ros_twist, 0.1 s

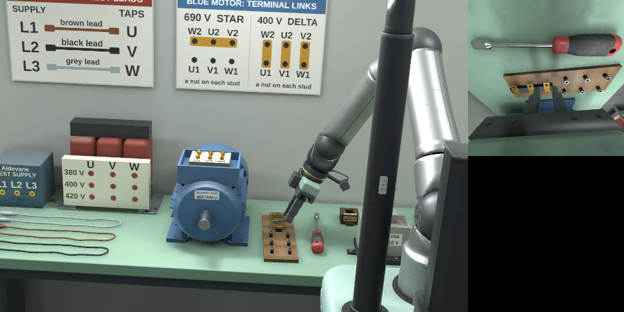R 476 281 53, -2 42 -91, -100 -4 0, 24. Camera -1182 352 800, 94 5 -34, 6 -100 4

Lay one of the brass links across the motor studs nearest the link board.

twist: {linear: {x: -0.003, y: 0.016, z: -0.055}, angular: {x: 0.00, y: 0.00, z: 0.00}}
gripper: {position: 0.024}
